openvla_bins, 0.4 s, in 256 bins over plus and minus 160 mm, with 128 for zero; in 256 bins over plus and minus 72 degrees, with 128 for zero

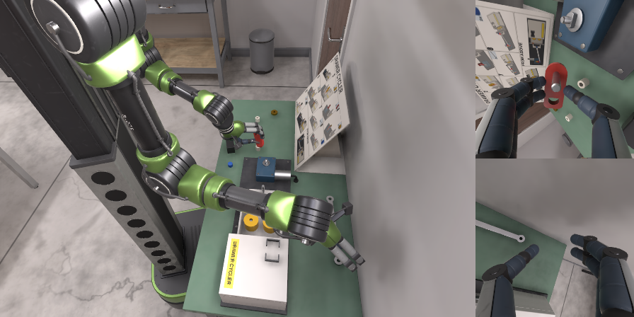R 266 231 702, 65 63 42, 24 35 -91, 48, tips 0 -33 145, 12 32 147, -12 32 147. L 73 -81 1106, 79 18 59, -59 51 63, 26, tips 0 22 144, 12 -21 146, -12 -21 146. Base. Camera 901, -8 -64 -76

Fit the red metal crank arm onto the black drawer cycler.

128 128 128 128 128 128 98 128 128 128 128 128 128 128 128 128 130 142 116 153 144 181 23 128 128 128 128 128 128 128 128 128 128 128 128
